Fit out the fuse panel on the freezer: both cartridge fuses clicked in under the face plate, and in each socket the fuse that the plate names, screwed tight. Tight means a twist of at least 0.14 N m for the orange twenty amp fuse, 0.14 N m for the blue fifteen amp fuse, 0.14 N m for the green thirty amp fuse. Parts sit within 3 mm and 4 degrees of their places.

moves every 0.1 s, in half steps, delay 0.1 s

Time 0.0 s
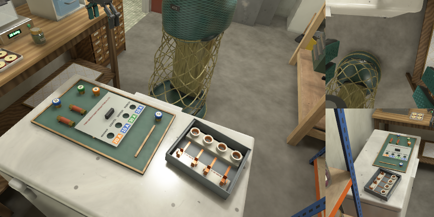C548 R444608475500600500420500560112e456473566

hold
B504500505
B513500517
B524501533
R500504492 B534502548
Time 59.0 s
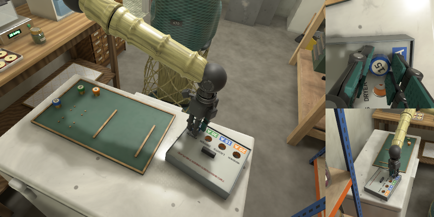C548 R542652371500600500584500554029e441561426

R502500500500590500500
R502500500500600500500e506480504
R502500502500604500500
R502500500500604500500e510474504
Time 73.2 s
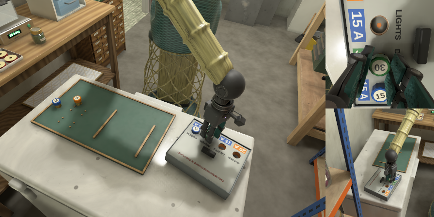C548 R553651363500600499414500449029e481527433

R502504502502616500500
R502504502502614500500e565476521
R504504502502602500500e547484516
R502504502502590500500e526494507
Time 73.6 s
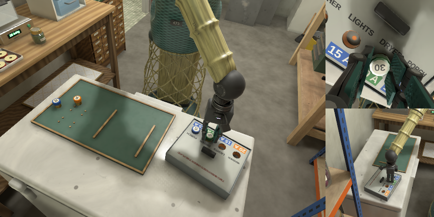C548 R553651363500600499406500533029e495519438

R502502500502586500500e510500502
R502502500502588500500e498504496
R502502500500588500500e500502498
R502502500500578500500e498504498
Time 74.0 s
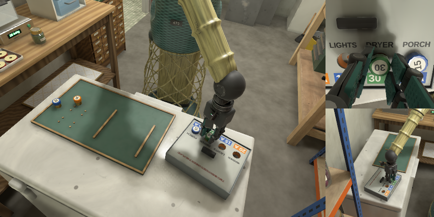C548 R553651363500600500447500585029e498518439

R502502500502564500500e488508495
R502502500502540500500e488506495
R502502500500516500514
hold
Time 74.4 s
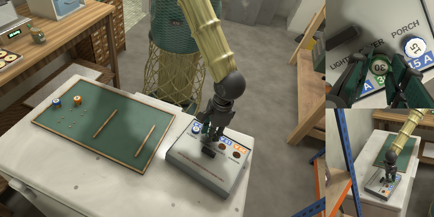C548 R553651363500600499484501599029e497519439

hold
hold
R500498502502498500500
R500498502502476500500e459518484
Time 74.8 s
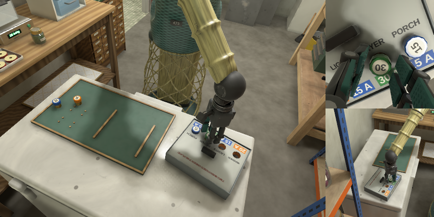C548 R553651363500600500484500599043e498519439

R500500500500444500500e435528477
R496500498498416500500
R500500500500396500500e441532478
R504498502500388500500
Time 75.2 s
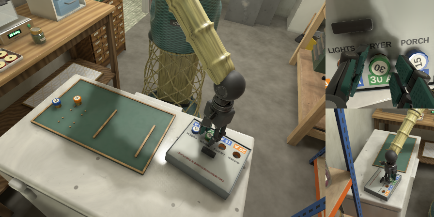C548 R553651363500600500440500580043e488523435

R500500498500386500500e445542478
R498500500500394500500
R498500500500404498500
R502500502500408500500
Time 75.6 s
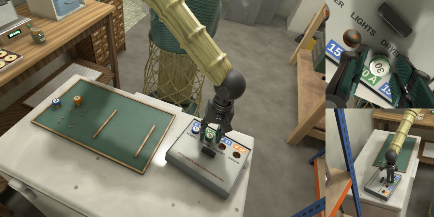C548 R553651363500600500400500509043e476532430

R502500502500402500500
R500502500500396500500
R498500498500394500500e465538487
R502500500500394500500
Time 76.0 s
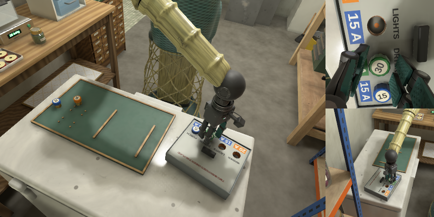C548 R553651363500600500422500437043e469538428

R500500500500396500500e470540489
R500500502500396500500
R500500502500396500500e476534493
R500500500500396500500
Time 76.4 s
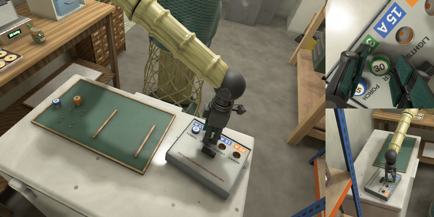C548 R553651363500600500491500400043e463546426

R502502500500396500500e480532495
R502500500500396498500e480536493
R500500502500396500500
R500500500498396500500e488528495
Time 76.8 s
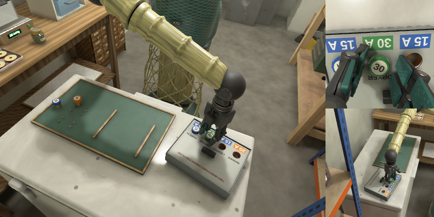C548 R553651363500600501565500424043e458554424

R502500502500396500500
R500500500500396500500e488526497
R500500500500396500500e488528497
R500502502500396500500
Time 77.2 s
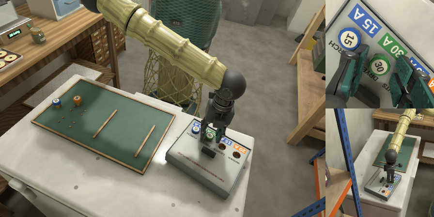C548 R553651363500600500600500494043e456559423

R500500500500400500500e490522498
R500500500500412500500
R500500500500430500500e490532496
R500498500500454500500
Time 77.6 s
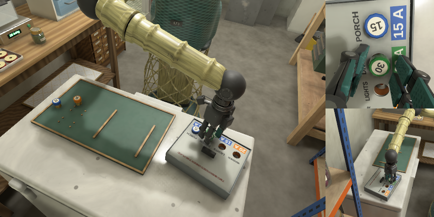C548 R553651363499600500579500561043e454564422

R500502500500480500500
hold
hold
hold
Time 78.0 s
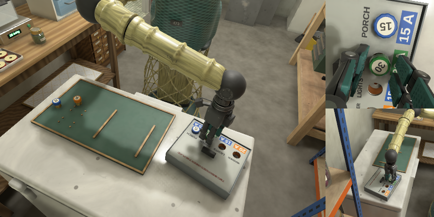C548 R554651363500600500570500572043e453568422

R500500500500500500469
hold
hold
hold
R500500502500518500500e498502500
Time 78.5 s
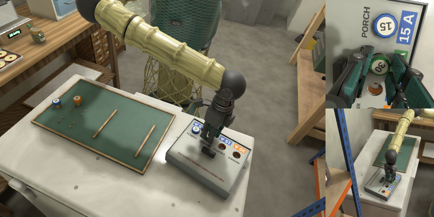C548 R553651363500600500570500572029e453568422

R500500502500550500500
R500500502500576500500e500490502
R500500502500590500500
R500500502500598500500e506482502
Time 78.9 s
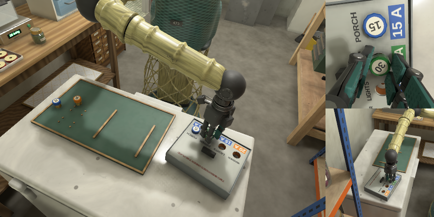C548 R553651363500600500589500545029e453566422

R500500502500602500500
R500500502500600500500e508480502
R502500502500600500500
R502500502500602500500e508478504
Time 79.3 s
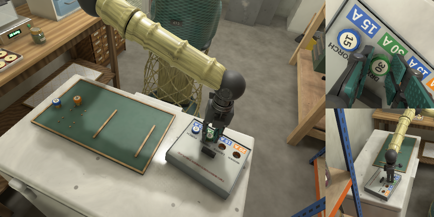C548 R553652363500600500596500471029e455562423

R502500502500602500500
R502500502500602500500e510478504
R502500502500604500500
R502500500500604500500e512472505
